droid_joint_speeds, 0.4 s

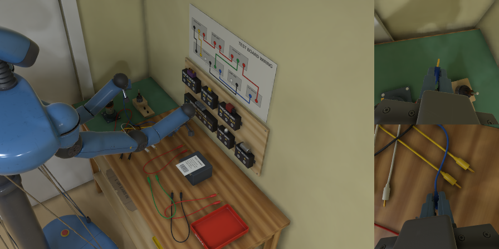R joints 2 49 43 28 -99 -101, 675 -132 28, -10 47 -88, 98 21 0, 11. L joints -12 32 87 -38 -95 52, 683 232 126, 42 54 -73, 79 -62 0, 10. Torso joints 593. Base. Camera -345 -1181 1437, 54 49 -68, 67 -74 0

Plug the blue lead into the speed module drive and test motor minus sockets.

[0.00, 0.01, -0.09, 0.00, 0.07, -0.04, 1.00, 0.00, -0.01, 0.00, 0.00, 0.00, 0.00, 1.00, 0.000, 0.000, 0.000, 0.000]
